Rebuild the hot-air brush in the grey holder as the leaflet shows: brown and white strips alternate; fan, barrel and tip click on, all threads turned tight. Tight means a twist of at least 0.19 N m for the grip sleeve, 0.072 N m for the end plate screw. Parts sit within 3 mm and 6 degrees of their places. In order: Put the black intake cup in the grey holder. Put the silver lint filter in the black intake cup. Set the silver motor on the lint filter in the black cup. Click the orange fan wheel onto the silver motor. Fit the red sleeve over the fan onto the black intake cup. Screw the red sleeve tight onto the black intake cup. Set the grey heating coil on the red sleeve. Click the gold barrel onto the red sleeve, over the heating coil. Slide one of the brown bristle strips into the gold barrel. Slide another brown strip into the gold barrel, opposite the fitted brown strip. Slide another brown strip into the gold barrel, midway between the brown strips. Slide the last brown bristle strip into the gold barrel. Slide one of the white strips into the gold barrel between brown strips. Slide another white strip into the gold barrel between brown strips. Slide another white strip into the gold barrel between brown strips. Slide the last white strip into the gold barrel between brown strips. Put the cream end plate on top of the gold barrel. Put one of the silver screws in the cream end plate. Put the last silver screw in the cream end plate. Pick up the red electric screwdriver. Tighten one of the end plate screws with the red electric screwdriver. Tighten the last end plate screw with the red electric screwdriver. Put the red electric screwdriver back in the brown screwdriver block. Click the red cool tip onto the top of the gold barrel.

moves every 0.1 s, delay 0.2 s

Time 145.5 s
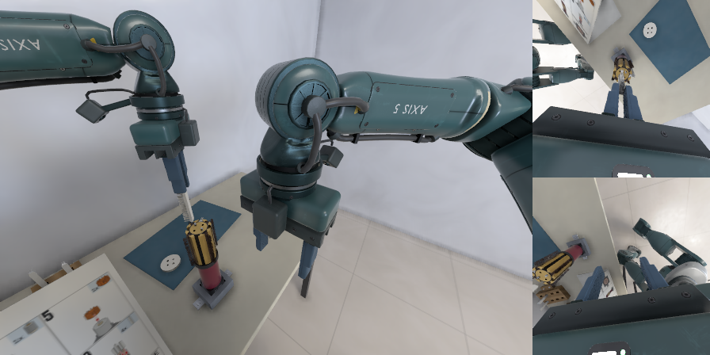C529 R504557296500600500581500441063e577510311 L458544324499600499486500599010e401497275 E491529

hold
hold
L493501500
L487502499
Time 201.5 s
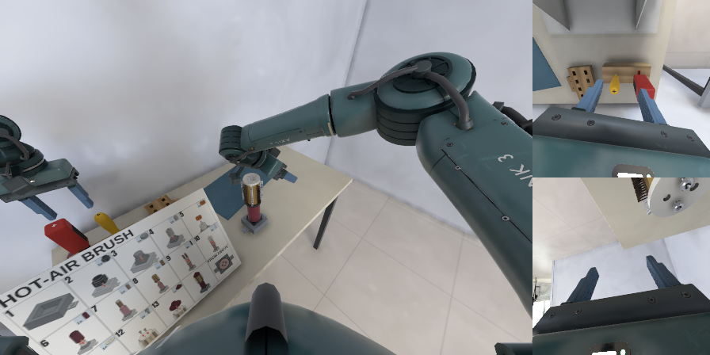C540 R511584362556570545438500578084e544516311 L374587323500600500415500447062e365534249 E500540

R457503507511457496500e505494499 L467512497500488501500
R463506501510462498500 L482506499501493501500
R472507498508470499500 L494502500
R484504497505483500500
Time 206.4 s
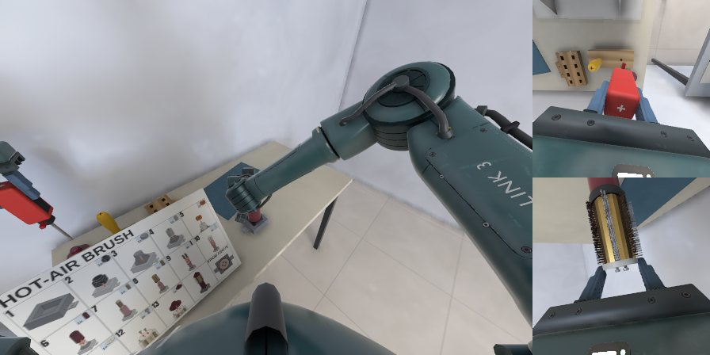C540 R485595367499550587400500499056e543518311 L354572321501600500414501448042e365533248 E500540

L507477547500524501500
L513487553500524500500
L520491551500524500500
L532492540501524501500
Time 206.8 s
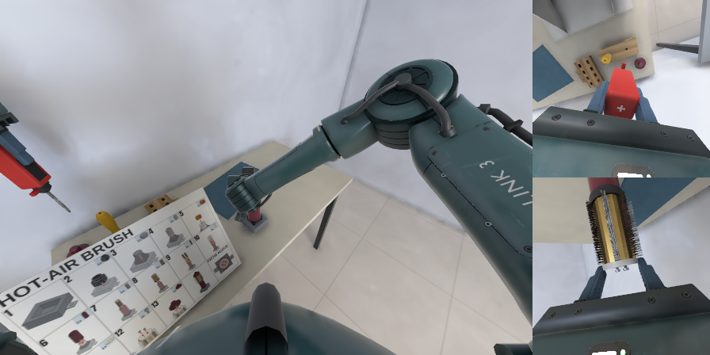C540 R485594367499550587400500499056e543517311 L356556334501600500402501480042e371521264 E500540

L544492528501524501500
L552491516501524500500
L555491509500522499500
L556492506500521500500
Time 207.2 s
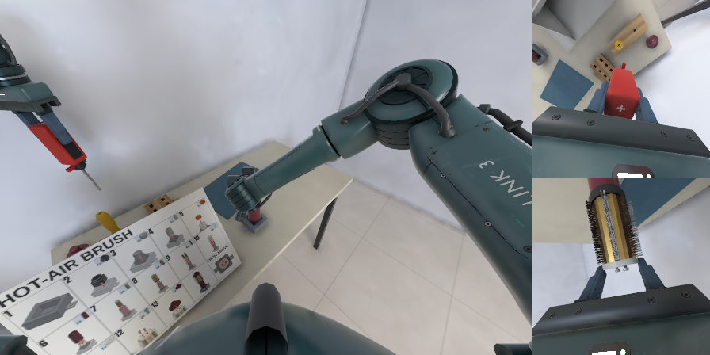C540 R485594367499550587400500499056e543517311 L368552351500600500401500515042e381516280 E500540

L556492505500521500500
L556492505500521500500e512491511
L556491505500521499500e515490513
L556491506500521499500e519491515
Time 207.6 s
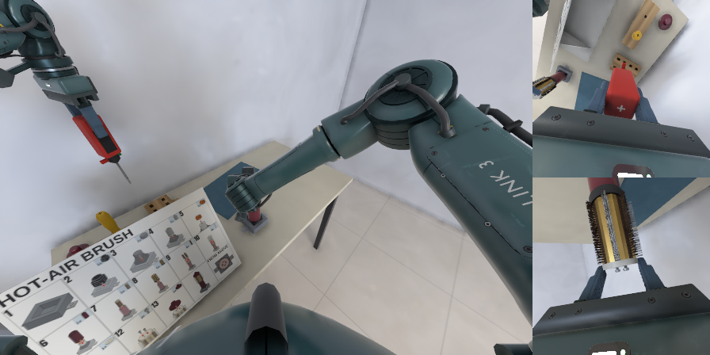C540 R485594367499550587400500499056e543517311 L391549355500600500411500545042e385514284 E500540

L555492506500521500500e522493516
L556492506500522500500e524493517
L556492505500522500500e526493517
L556492505500521500500e530493518
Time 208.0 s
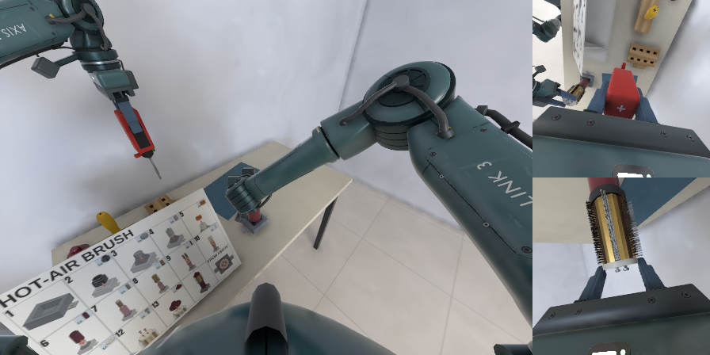C540 R485594367499550587400500499056e543518311 L415546358500600500429501571042e392511290 E500540

L555491506500521500500e533493517
L555491506500521500500
L556491506500521499500
L556492506500521499500
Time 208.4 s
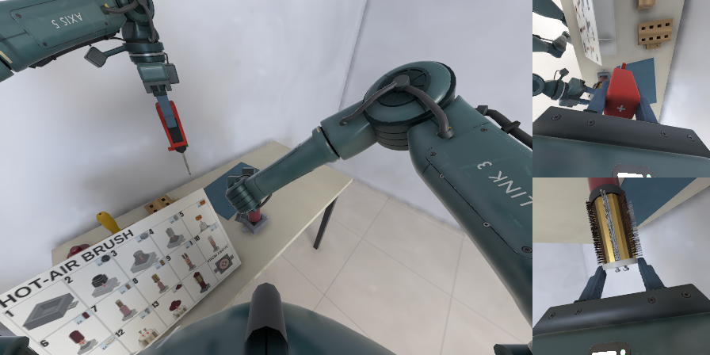C540 R485594367499550587400500499056e542518311 L438543361500600499455501589042e405508298 E500540

L555492506501521500500
L555492506501521500500
L555492506500521500500
L552497505500520500500
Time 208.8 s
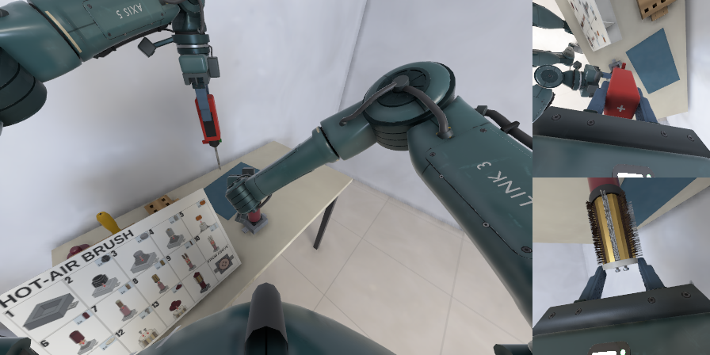C540 R485594367499550587400500499056e542518311 L462540364500600499484501599042e422507304 E500540

L546504504500517500500
L527516503501510500500
L510524501501504499500
L498518500
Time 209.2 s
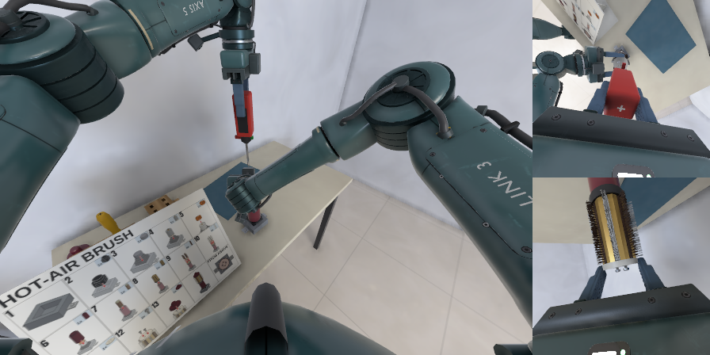C540 R485594367499550587400500499056e542518311 L483539367500600499513501599042e444507307 E500540

hold
L500499500
hold
hold
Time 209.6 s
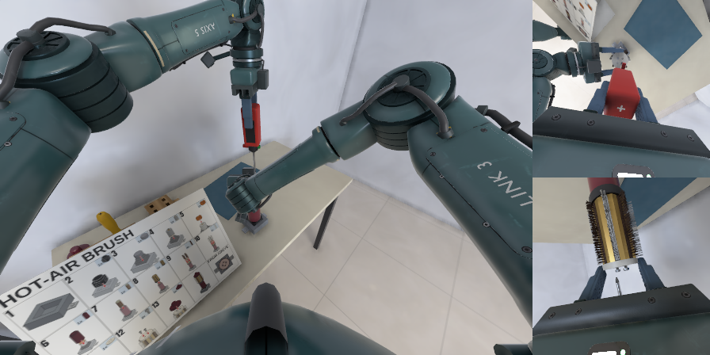C540 R485594367499550587400500499056e543518311 L486546367501600500516500599042e443511309 E500540

hold
L498502501
L496504502
L496506501
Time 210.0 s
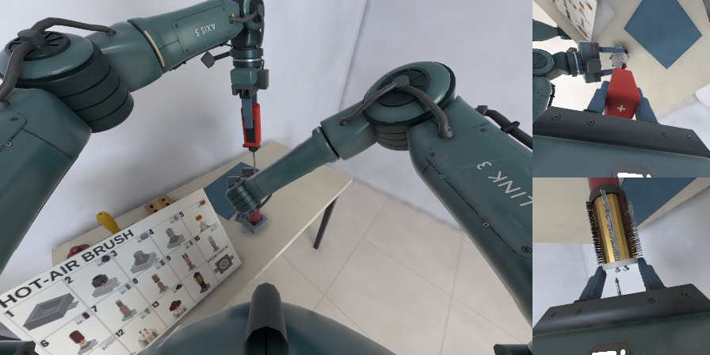C540 R485594367499550587400500499056e542518311 L486546367501600500516500599042e443511309 E500540

L498507500
L500508500
L500507500
L500508500
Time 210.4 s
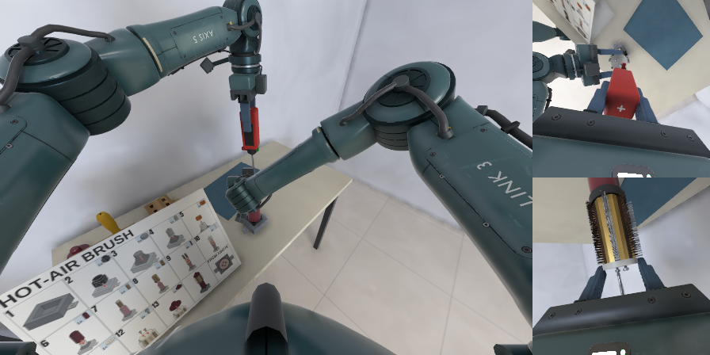C540 R485594367499550587400500499056e542518311 L485549368501600500516500599042e441512309 E500540

hold
L500509501
L500509501499500501500
hold
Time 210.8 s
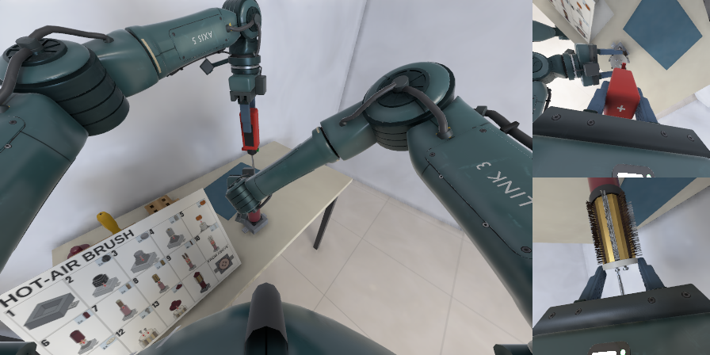C540 R485594367499550587400500499056e542518312 L485549368501600501516499599042e440512310 E500540

hold
hold
hold
hold
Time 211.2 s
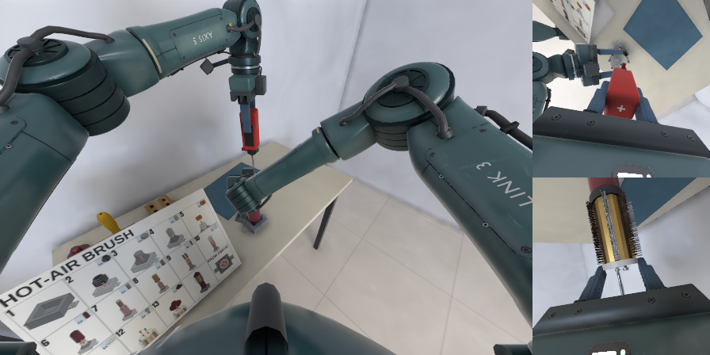C540 R485594367499550587400500499056e542518312 L485549368501600500516499599042e440512310 E500540

hold
hold
hold
L500508500
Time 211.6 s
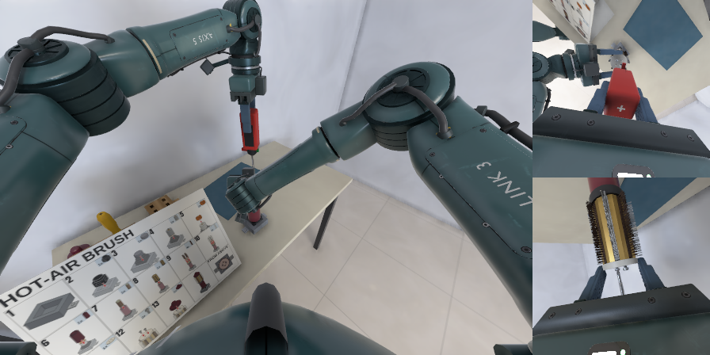C540 R485594367499550587400500499056e542518312 L485549368501600500516499599042e440512310 E500540

hold
L500508501
L500508501
hold
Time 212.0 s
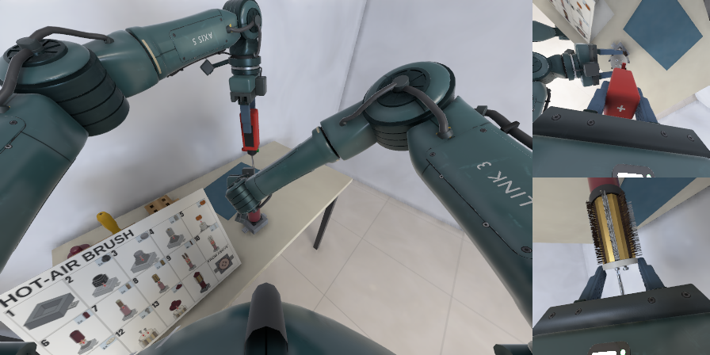C540 R485594367499550587400500499056e542518312 L485550368501600501516499599042e440512310 E500540

hold
hold
hold
hold
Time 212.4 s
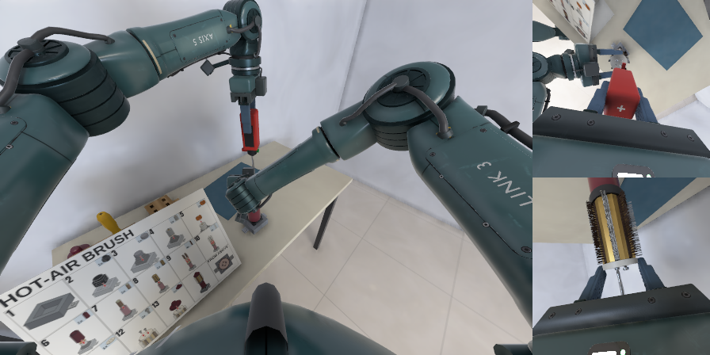C540 R485594367499550587400500499056e542518312 L485550368501600500516499599042e440512310 E500540

hold
hold
hold
hold
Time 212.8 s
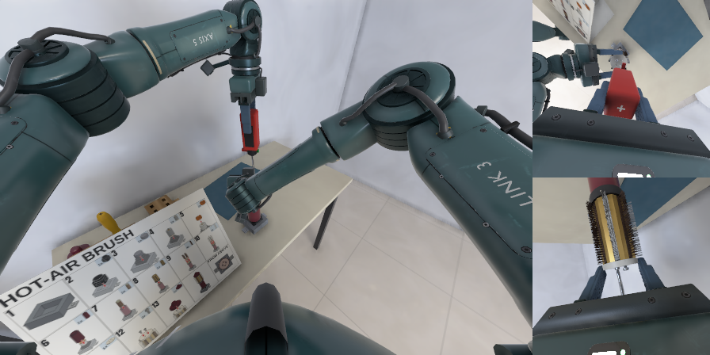C540 R485594367499550587400500499056e542518312 L485550368501600500516499599042e440512310 E500540

hold
hold
hold
hold
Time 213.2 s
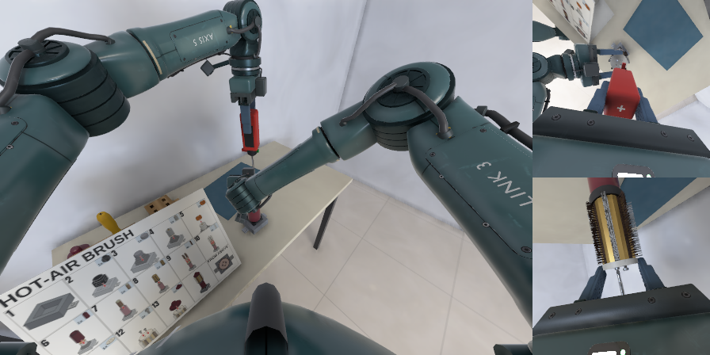C540 R485595367499550587400500499056e542518312 L485550368501600500516499599042e440512310 E500540

hold
hold
hold
hold
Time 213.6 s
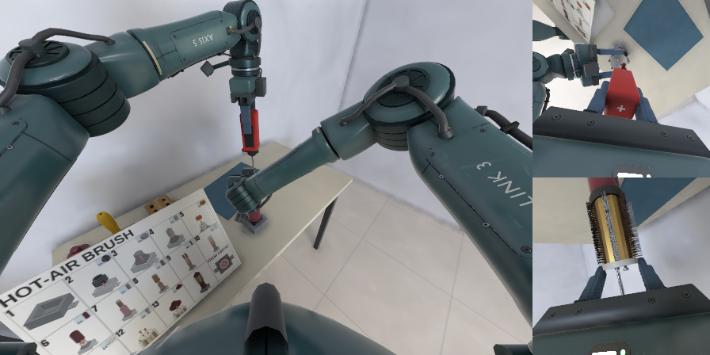C540 R485595367499550587400500499056e542518312 L485550368501600500515500599042e440512310 E500540

hold
hold
hold
hold
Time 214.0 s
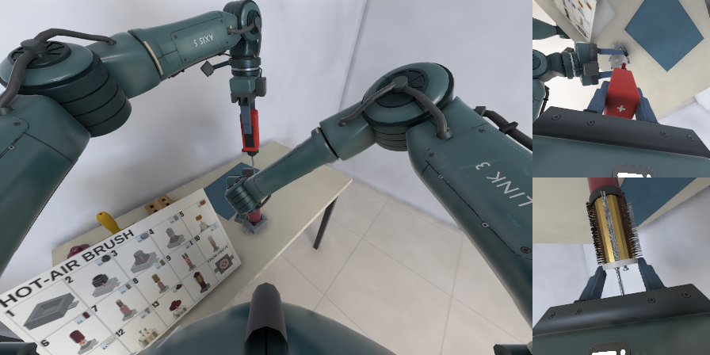C540 R485595366500550587400500499056e542518312 L485550368501600500514500599042e441513310 E500540

hold
hold
hold
hold
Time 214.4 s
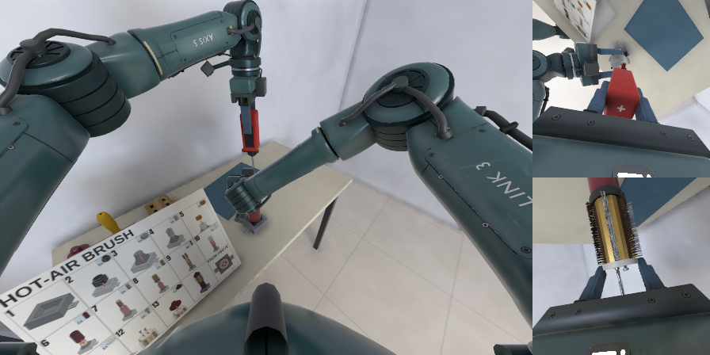C540 R485595367499550587400500500056e542518312 L485550368501600500514500599042e440513310 E500540

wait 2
L500501500500500501500
L500497500499498501500
L499490499499497501500
L497484496
L492487490500501500500
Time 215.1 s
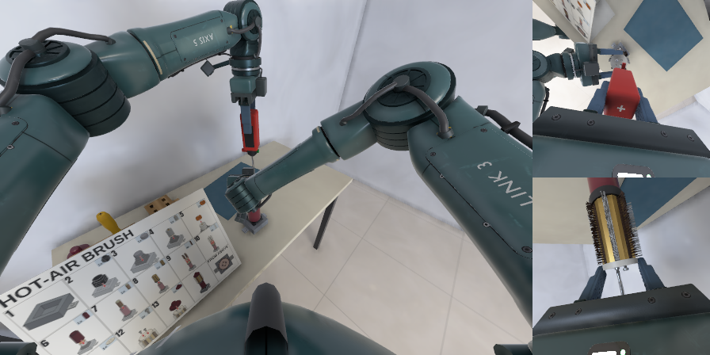C540 R485594367499550586400500499056e543518311 L485550368501600500514500599042e441512309 E500540

L489495487501504500500
L491498491
hold
hold
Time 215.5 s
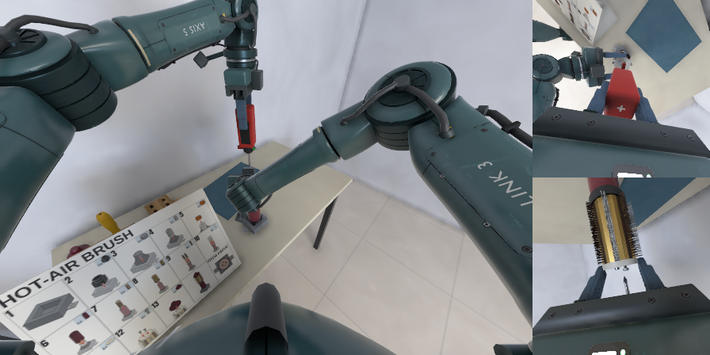C540 R485594367499550587400500499056e543518311 L482546365500600500515500599042e436510308 E500540

hold
hold
hold
hold
hold
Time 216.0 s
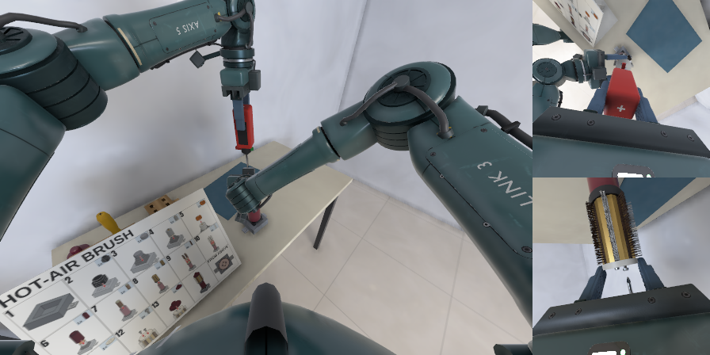C540 R485594367499550587400500499056e543518311 L481546364500600500516500599042e435510308 E500540

L500503500
L500506500
L500507500
L500507500
L500507500
L500507500
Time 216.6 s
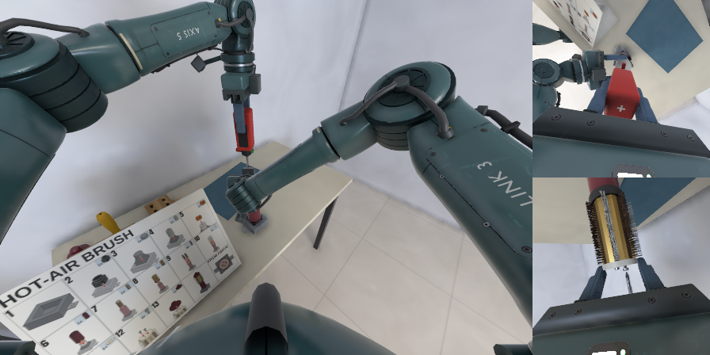C540 R485594367499550587400500499056e543518311 L481548364500600500515500599042e434511308 E500540

L500508500
L500509501
hold
L501509501
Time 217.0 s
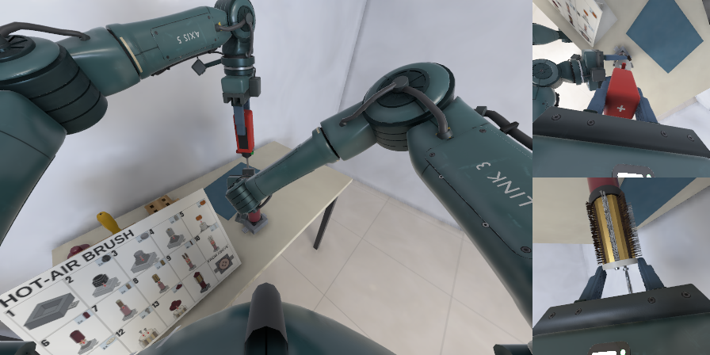C540 R485595367499550587400500499056e542518312 L481549364500600500515500599042e433511309 E500540

hold
hold
L500509501
hold
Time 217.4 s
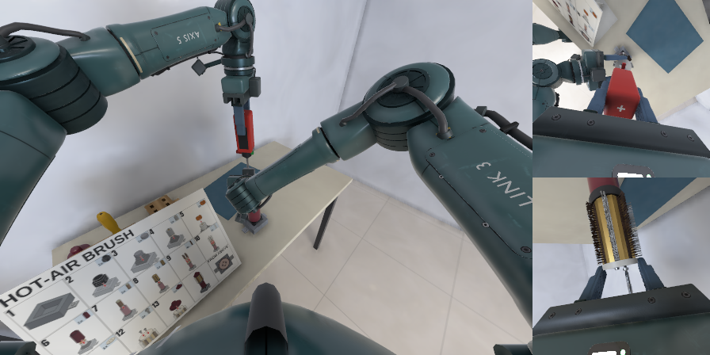C540 R485595367499550587400500499056e543518312 L481549364500600500515500599042e433511309 E500540

hold
hold
L501509501
hold
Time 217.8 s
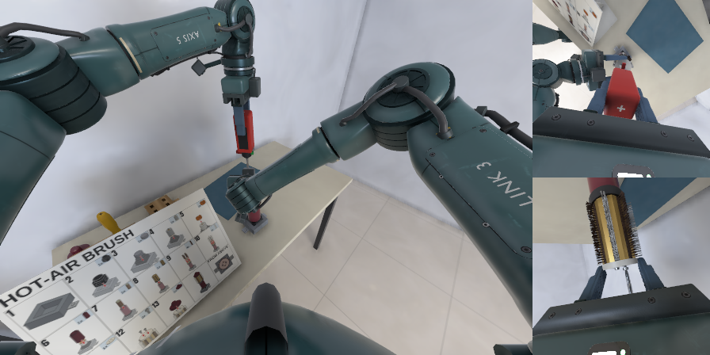C540 R485595367499550587400500499056e543518312 L481549364500600500515500599042e433511309 E500540

hold
hold
hold
hold
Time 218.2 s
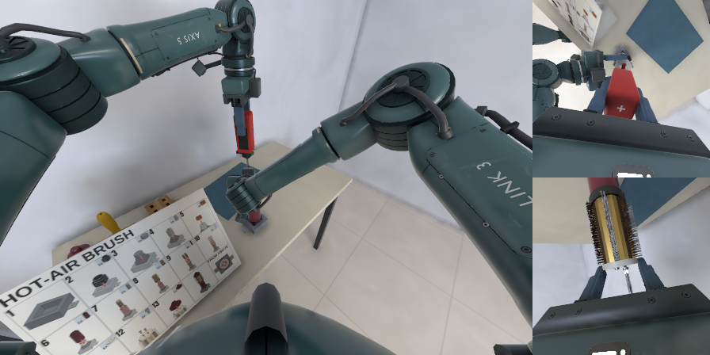C540 R485595367499550587400500499056e543518312 L481550364500600500515500599042e433512309 E500540

hold
hold
hold
hold
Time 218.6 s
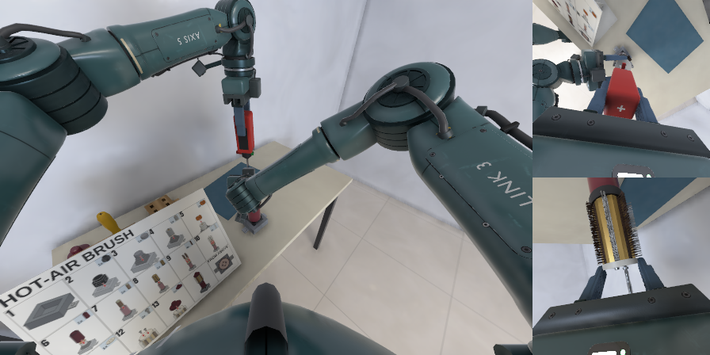C540 R485595367499550587400500499056e543518312 L481550364500600500515500599042e433512309 E500540

hold
hold
hold
hold
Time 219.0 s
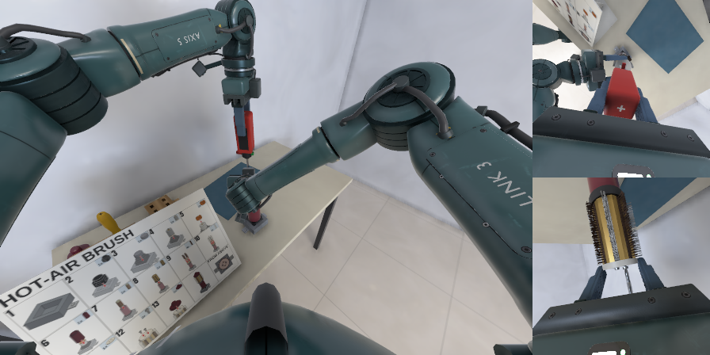C540 R485595367499550587400500499056e543518312 L481550364500600500515500599042e433512309 E500540

hold
hold
hold
hold
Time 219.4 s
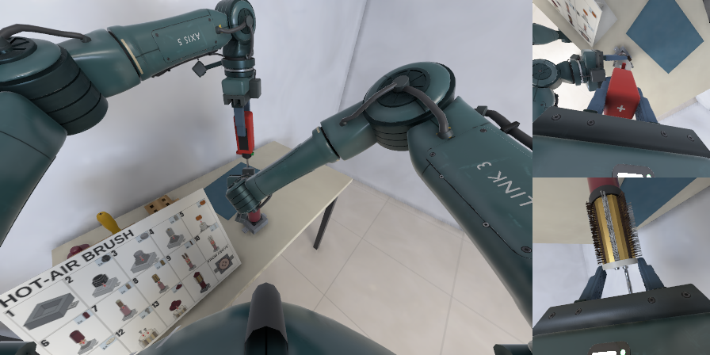C540 R485595367499550587400500499056e543518312 L481550364500600500515500599042e433512309 E500540

hold
hold
L500506500
hold
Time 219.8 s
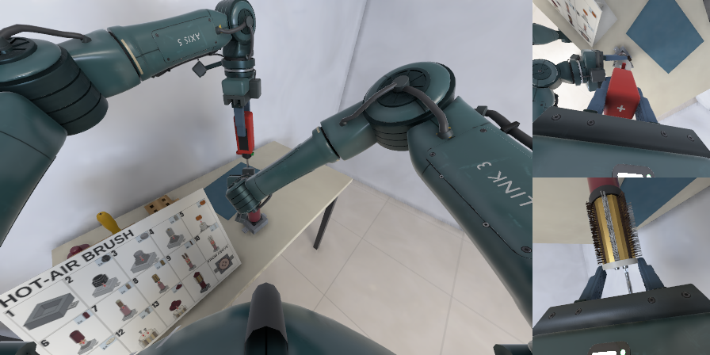C540 R485595367499550587400500499056e543518312 L481550364500600500515500599042e433512309 E500540

hold
hold
hold
hold
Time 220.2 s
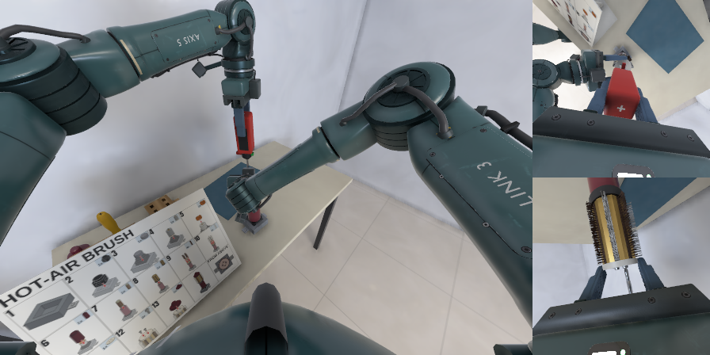C540 R485595367499550587400500499056e543518312 L481550364500600500515500599042e433512309 E500540

hold
hold
L501506500500502501500
hold
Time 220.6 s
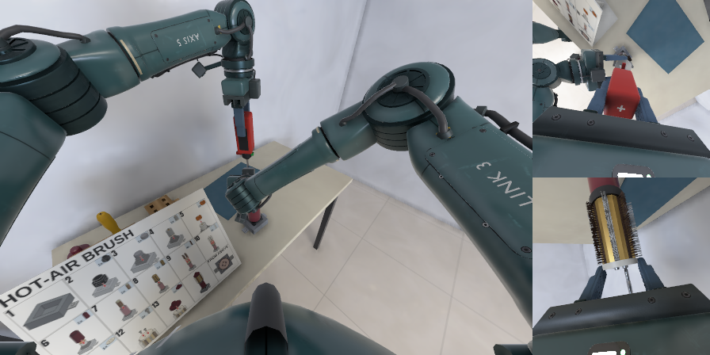C540 R485595367499550587400500499056e542518312 L481550364500600500514500599042e433512309 E500540

L501504500500502501500
L500501500500501501500
L500497500500500501500
L500492500500499500500
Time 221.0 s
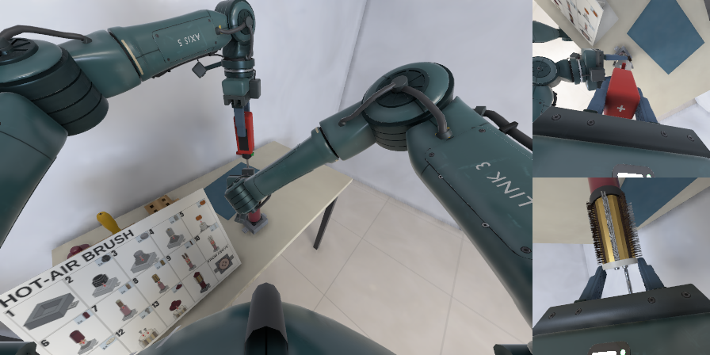C540 R485595366500550587400500500056e542518312 L481550364500600500513500599042e433512309 E500540

L500487500
L500486499500502500500
L500491499500504500500
L500497500500503500500
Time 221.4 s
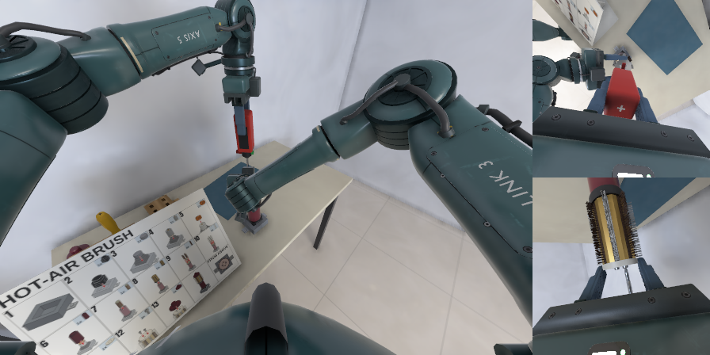C540 R485594367499550587400500499056e543518311 L481548364500600500512500599042e434511308 E500540

hold
hold
hold
hold
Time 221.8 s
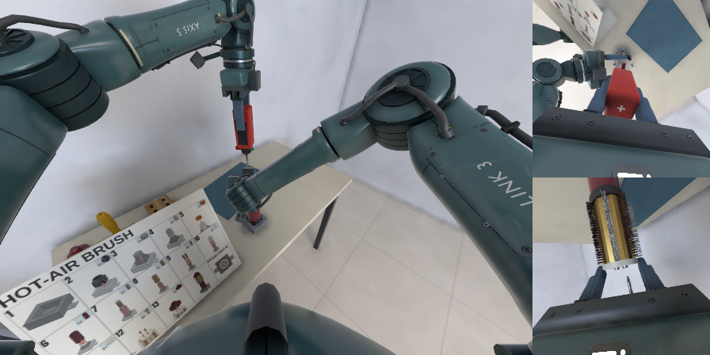C540 R485594367499550587400500499056e542518311 L481546364500600500516500599042e435510308 E500540

hold
L500499499
L500500499
L500502500
L500505500
L500507500
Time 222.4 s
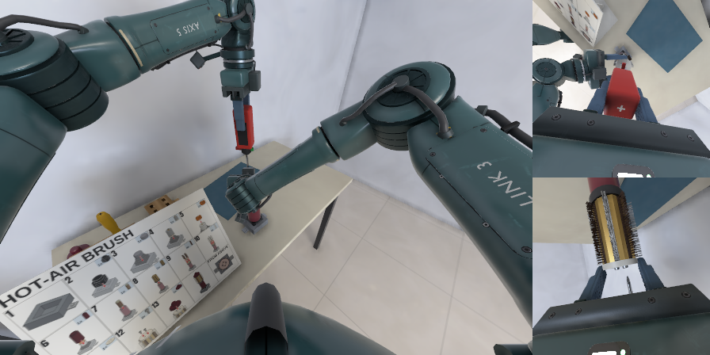C540 R485594367499550587400500499056e542518311 L481546364500600500516500599042e435510308 E500540

L500507500e498500500
L500507500e499500500
L500506500
L500504499
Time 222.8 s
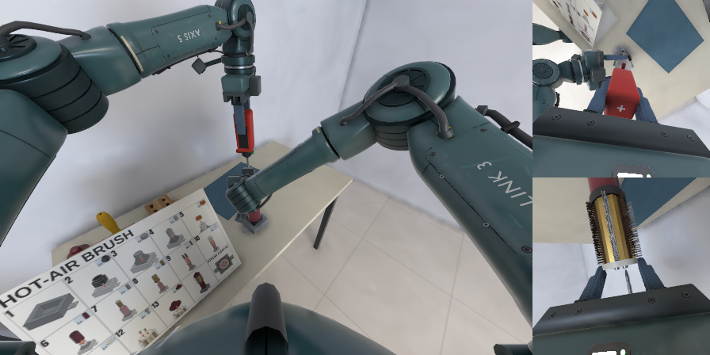C540 R485594367499550587400500499056e542518311 L481549364500600500516500599042e434511308 E500540

L500505500
hold
hold
hold
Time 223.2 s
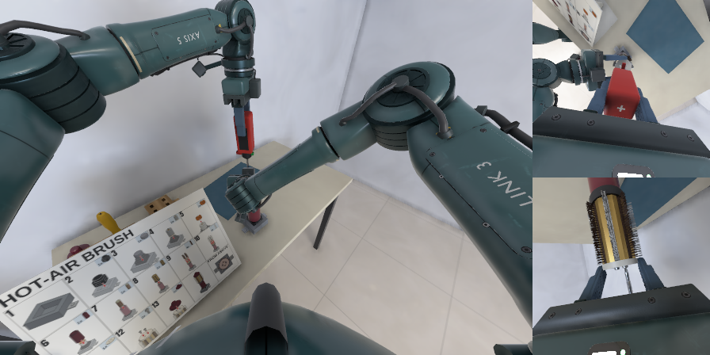C540 R485594367499550587400500499056e542518312 L481550364500600500515500599042e433511308 E500540

hold
hold
L500505500
hold
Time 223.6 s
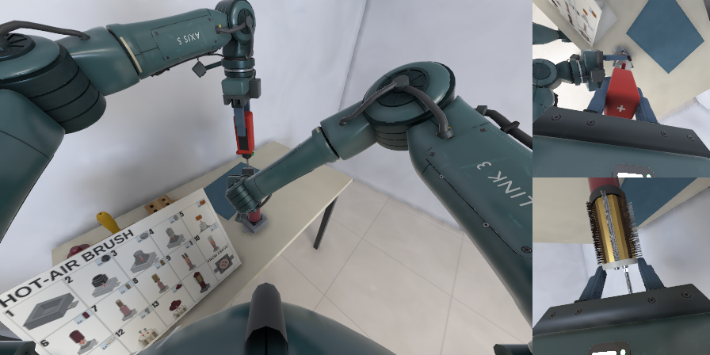C540 R485594367499550587400500499056e542518311 L481550364500600500515500599042e433511309 E500540

hold
hold
hold
hold
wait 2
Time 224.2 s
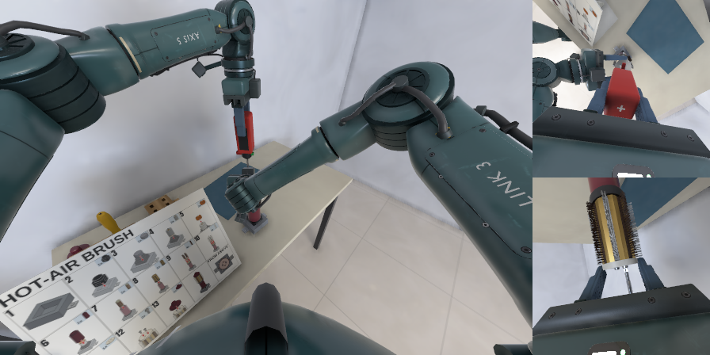C540 R485594367500550587400500499056e542518312 L481550364500600500514500599042e433511309 E500540

L500502500500501501500
L500497500500500501500
L500488500500499501500
L500477500500498500500
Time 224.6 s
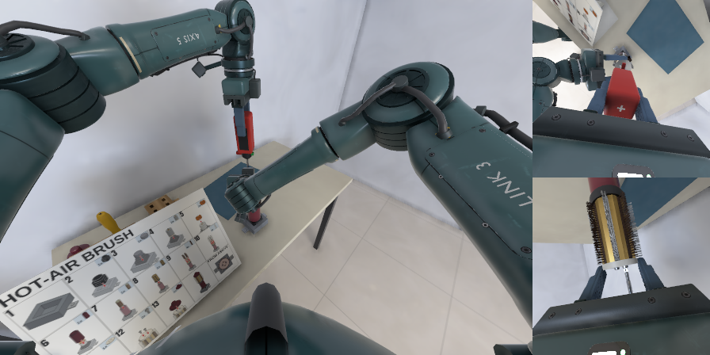C540 R485594367500550587400500500056e542518312 L481550364500600500514500599042e433511309 E500540

L500468499500498500500
L497473498500497500500
L481484496500490500500
R500500500500500500519 L461493494500481500500
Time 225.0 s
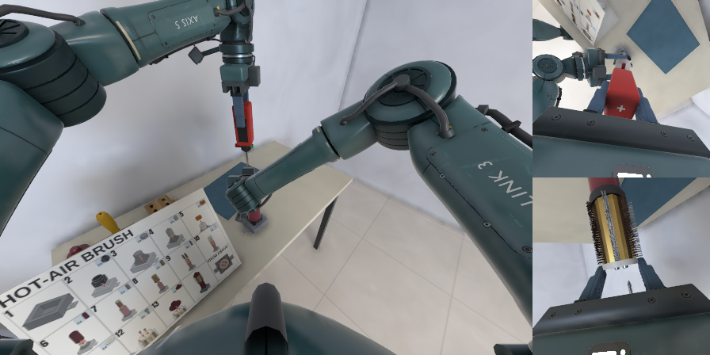C540 R485594367499550587400500499056e542518311 L481544364500600500511500599042e436508307 E500540

L448498492500475500500
L445500490500473500500
L445503488500473500500
L445507486500472500500
